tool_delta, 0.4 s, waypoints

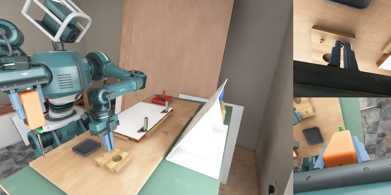R -331 175 408, 11 99 -6, -51 0 -86, 42. L -152 379 520, 12 99 -9, 50 2 86, 8. Base. Camera 430, 0 32 95, 100 1 0

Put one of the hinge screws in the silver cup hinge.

R500500499500500500490 L493522474500500500492 B500500500
